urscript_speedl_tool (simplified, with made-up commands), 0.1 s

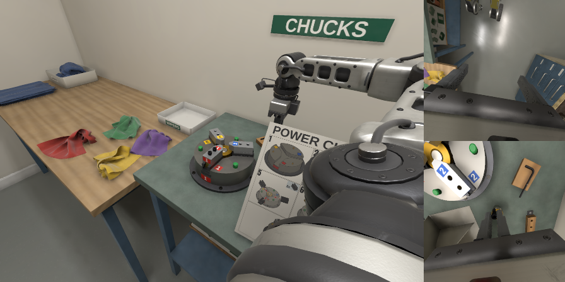R 212 345 538, 0 100 0, 54 0 84, 12. L -366 51 -45, 0 100 0, -61 0 -80, 110. Base. Head -53 36. Camera 1358, 0 58 81, 100 0 0

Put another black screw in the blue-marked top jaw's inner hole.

right: speedl(in_tool([0.208, -0.151, -0.062, 0.00, 0.00, 0.00]), a=5)
right: rq_move(254)
left: speedl(in_tool([0.000, 0.000, 0.000, 0.00, 0.00, 0.00]), a=5)
left: rq_move(0)
set_base([0.000, 0.000, 0.00])
set_head([0.00, 0.00])
